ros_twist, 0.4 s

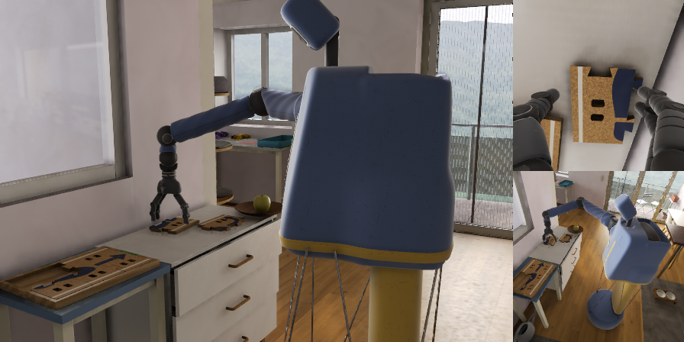R 809 -597 58, 0 1 -100, 98 -18 0, 135, tips 0 -80 177, 15 78 179, -15 78 178. Base. Camera -104 1417 653, 25 -95 -18, -97 -25 -1

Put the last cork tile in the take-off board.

twist: {linear: {x: -0.003, y: -0.070, z: -0.011}, angular: {x: -0.01, y: -0.01, z: 0.03}}
gripper: {position: 0.135}
thumb: {thumb_x: 0.000, thumb_y: 0.000, thumb_z: 0.000}
index: {index_x: 0.000, index_y: 0.000, index_z: 0.000}
middle: {middle_x: 0.000, middle_y: 0.000, middle_z: 0.000}
cmd_vel: {linear: {x: 0.000, y: 0.000}, angular: {z: 0.000}}
